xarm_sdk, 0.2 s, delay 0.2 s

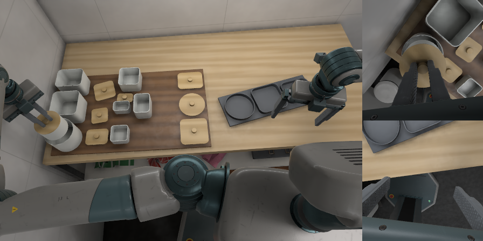R 382 -59 225, 0 0 -100, 0 -100 0, 128. L 211 790 190, 0 0 -100, 89 -45 0, 20. Base. Camera -28 209 922, 42 13 -90, 22 -97 -4
right.set_servo_cartesian([381.6, -59.2, 224.5, 179.9, 0.1, 0.0])
right.set_gripper_position(850)
left.set_servo_cartesian([211.2, 790.1, 189.6, 179.9, 0.1, 63.3])
left.set_gripper_position(135)
base.move(0.0, 0.0, 0.0)

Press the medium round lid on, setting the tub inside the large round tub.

right.set_servo_cartesian([381.4, -59.0, 224.6, 179.9, 0.1, 0.0])
left.set_servo_cartesian([211.7, 790.3, 157.1, 179.9, 0.2, 63.3])
left.set_gripper_position(95)
